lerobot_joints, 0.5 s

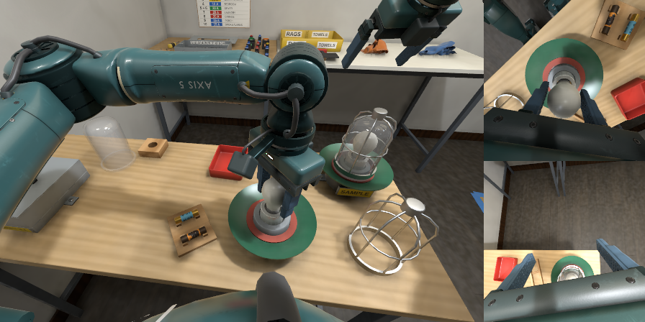R joints 95 34 -58 79 -110 98 26, 608 -206 274, 52 10 -85, 21 -98 2, 110. L joints 99 13 -85 107 -79 94 -136, 347 -17 113, -1 1 -100, 77 64 0, 55. Torso joints 331. Base. Head 7 42. Camera 112 11 406, 74 10 -67, 13 -99 0
{"right_j1.pos": 95.2, "right_j2.pos": 34.1, "right_j3.pos": -58.4, "right_j4.pos": 79.1, "right_j5.pos": -109.9, "right_j6.pos": 97.5, "right_j7.pos": 26.4, "right_grip.pos": 100, "left_j1.pos": 99.3, "left_j2.pos": 13.3, "left_j3.pos": -85.3, "left_j4.pos": 107.1, "left_j5.pos": -78.9, "left_j6.pos": 94.2, "left_j7.pos": -135.6, "left_grip.pos": 50, "t1.pos": 331.0, "forward.pos": 0.0, "left.pos": 0.0, "turn_left.pos": 0.0, "pan.pos": 7.4, "tilt.pos": 42.0}

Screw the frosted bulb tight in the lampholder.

{"right_j1.pos": 95.1, "right_j2.pos": 34.1, "right_j3.pos": -58.4, "right_j4.pos": 79.3, "right_j5.pos": -109.9, "right_j6.pos": 97.5, "right_j7.pos": 26.5, "right_grip.pos": 100, "left_j1.pos": 103.0, "left_j2.pos": 13.6, "left_j3.pos": -88.6, "left_j4.pos": 107.2, "left_j5.pos": -76.1, "left_j6.pos": 90.7, "left_j7.pos": -76.4, "left_grip.pos": 50, "t1.pos": 331.8, "forward.pos": 0.0, "left.pos": 0.0, "turn_left.pos": 0.0, "pan.pos": 7.4, "tilt.pos": 42.0}
